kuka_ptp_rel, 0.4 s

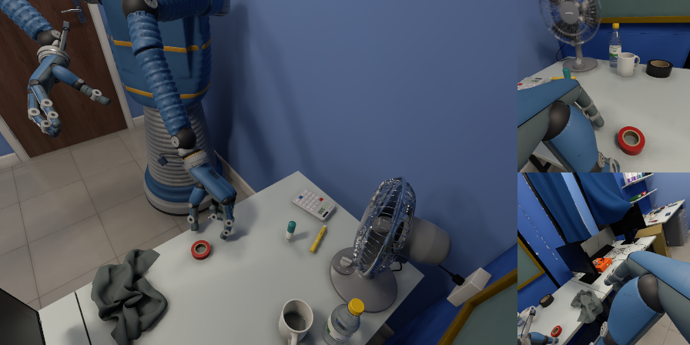R joints 126 27 32 129 -4 49 20, 658 -19 316, 28 78 -56, 95 -31 4, 154, tips 26 -17 196, 37 167 199, 7 168 200, -22 168 194. L joints 100 -19 -31 81 91 8 18, 849 443 38, 47 -7 -88, -16 -99 -1, 50, tips 27 -22 198, 26 -127 200, 11 -70 120, -18 -65 106. Torso joints 298. Camera 1355 623 817, -72 -4 -69, -12 99 6

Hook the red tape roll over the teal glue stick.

L: PTP_REL {A1 -0.39, A2 7.55, A3 9.86, A4 -8.97, A5 7.89, A6 8.70, A7 -17.46}
L: GRIP(50.2)
